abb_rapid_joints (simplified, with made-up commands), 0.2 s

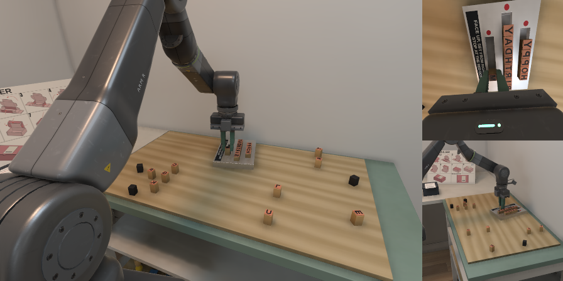R joints 6 57 65 0 58 -5, 667 -124 58, 0 0 -100, -1 -100 0, 17. Torso joints 497. Camera -87 -232 423, 89 20 -41, 20 -98 -4
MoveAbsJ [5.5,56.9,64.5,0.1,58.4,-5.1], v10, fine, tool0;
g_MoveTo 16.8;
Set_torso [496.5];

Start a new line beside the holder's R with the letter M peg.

MoveAbsJ [5.5,57.4,65.1,0.1,57.3,-5.1], v40, fine, tool0;
g_MoveTo 0.0;
